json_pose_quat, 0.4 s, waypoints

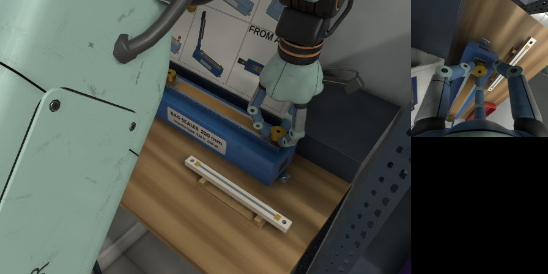R 519 -153 100, -1 0 -100, -88 47 0, 22, tips 0 -18 146, 17 10 146, -17 10 146. Base. Camera 48 -141 517, 70 17 -70, 28 -96 4
{"arm": {"position": [0.519, -0.153, 0.100], "rotation": [0.004, 0.516, -0.857, 0.000], "gripper": 0.022, "thumb": [0.000, -0.018, 0.146], "index": [0.017, 0.010, 0.146], "middle": [-0.017, 0.010, 0.146]}, "base": [0.000, 0.000, 0.000]}

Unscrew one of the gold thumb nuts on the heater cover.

{"arm": {"gripper": 0.030, "thumb": [0.000, -0.023, 0.147], "index": [0.019, 0.012, 0.146], "middle": [-0.019, 0.011, 0.146]}}
